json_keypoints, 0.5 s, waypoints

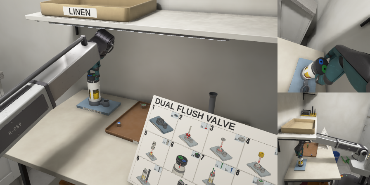R 712 399 166, 1 0 -100, 2 100 0, 32, tips 16 11 122, 15 80 123, 7 35 84, -8 30 76, -18 31 68. Base. Camera 119 -657 661, 57 69 -44, 76 -65 -1
{"arm": {"points": [710.9, 399.1, 285.8, 711.9, 373.2, 165.8, 712.7, 424.9, 165.8], "thumb": [15.8, 10.8, 121.9], "index": [14.9, 80.2, 122.9], "middle": [6.6, 34.7, 83.8], "ring": [-8.2, 30.4, 75.6], "little": [-17.5, 31.0, 67.6]}, "base": [0.0, 0.0, 0.000]}

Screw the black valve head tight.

{"arm": {"points": [712.3, 398.0, 285.5, 700.5, 385.2, 165.5, 724.2, 410.8, 165.5], "thumb": [16.3, 24.9, 120.2], "index": [16.9, 65.2, 121.9], "middle": [6.7, 31.9, 76.3], "ring": [-8.2, 28.6, 68.7], "little": [-15.5, 29.8, 59.7]}, "base": [0.0, 0.1, 0.000]}
